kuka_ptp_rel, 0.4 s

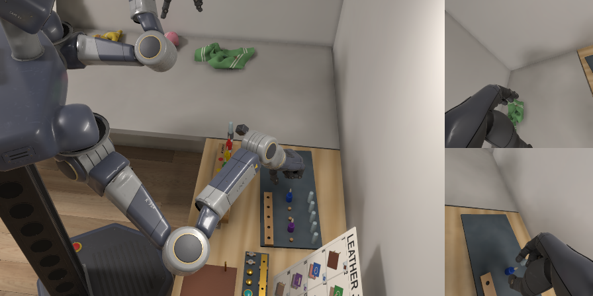R joints 58 68 -79 91 57 -65 18, 570 -258 106, 0 0 -100, 98 21 0, 14, tips 15 27 124, 15 67 125, 6 44 74, -10 40 66, -21 39 59. L joints -32 100 49 98 -70 -112 -56, 478 262 382, 0 0 -100, -100 0 0, 96, tips 15 12 123, 21 -106 124, 4 -106 125, -13 -107 122, -28 -104 102. Torso joints 510. Base. Camera 97 -908 1041, 28 63 -72, 91 -40 0

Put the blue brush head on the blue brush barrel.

R: PTP_REL {A1 -1.76, A2 -1.16, A3 0.29, A4 -7.58, A5 1.53, A6 3.92, A7 -6.18}
R: GRIP(14.2)
L: PTP_REL {A1 -0.01, A2 0.02, A3 -0.05, A4 0.08, A5 -0.04, A6 -0.06, A7 -0.06}
